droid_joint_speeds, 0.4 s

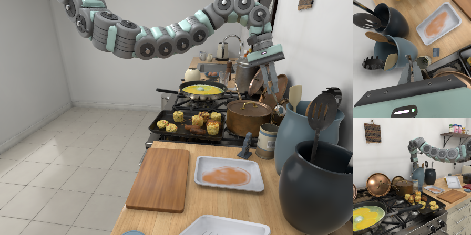R joints 29 22 -30 13 -53 -37 -69, 796 -42 269, 28 -38 -88, -87 29 -40, 10. Torso joints 466. Base. Camera 567 -799 503, -13 89 -43, 99 14 0

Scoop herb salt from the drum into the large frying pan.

[0.18, 0.18, 0.05, -0.15, 0.68, -0.02, -0.36, 1.00, 0.000, 0.000, 0.000, 0.000]
